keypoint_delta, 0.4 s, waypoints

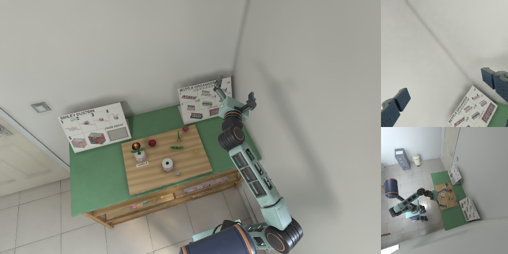R 190 696 636, 19 16 97, 89 39 -24, 138. Camera 1522, 0 85 53, 100 0 0

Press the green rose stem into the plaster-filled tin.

R491557585516507505513500487
